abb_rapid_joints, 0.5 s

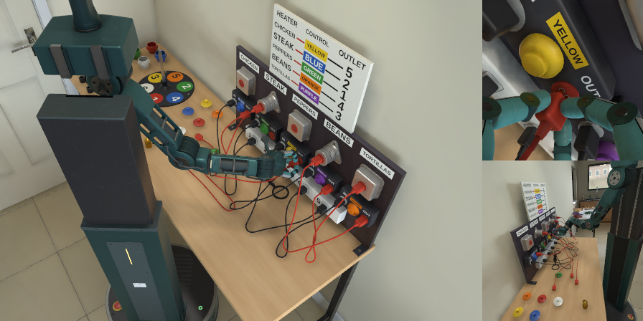R joints 97 27 65 50 -90 0, 178 -567 188, 50 -73 -46, -59 -68 44, 16, tips 0 -22 151, 6 4 148, -18 10 151. Torso joints 805. Base. Camera -856 -376 1308, 68 0 -73, 2 -100 1
MoveAbsJ [97.4,27.2,64.9,50.2,-89.9,-0.1], vmax, fine, tool0;
g_MoveTo 16.4;
Set_thumb [0.0,-22.1,150.9];
Set_index [6.1,3.5,147.6];
Set_middle [-17.7,10.2,151.3];
Set_torso [805.1];
Set_base [0.0,0.0,0.0];

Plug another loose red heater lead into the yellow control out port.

MoveAbsJ [96.6,28.7,62.0,50.3,-88.3,-0.8], vmax, fine, tool0;
g_MoveTo 0.3;
Set_thumb [-1.0,-2.0,139.8];
Set_index [-4.3,-2.5,139.6];
Set_middle [3.9,-9.3,135.2];
Set_base [-0.2,0.0,0.0];
